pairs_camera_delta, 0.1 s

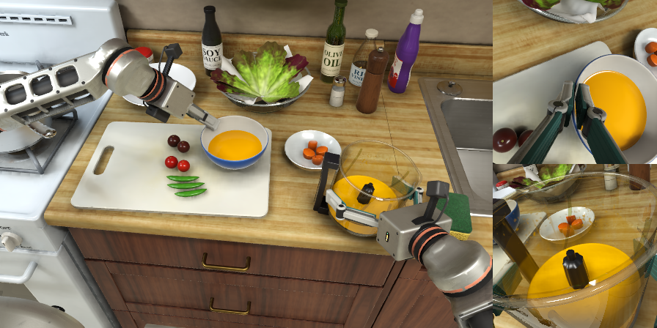R 229 48 790, -31 -42 85, 95 -17 26, 136. L -81 -96 913, 54 28 80, 71 37 -60, 5. Camera 669, -1 -70 -71

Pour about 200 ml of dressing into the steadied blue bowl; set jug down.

R: position x=-1 y=+1 z=+1 rotation rx=+0.0 ry=+0.0 rz=-0.1 grip=+8 | L: position x=+0 y=+2 z=+0 rotation rx=-0.1 ry=-0.2 rz=+0.8 grip=+34
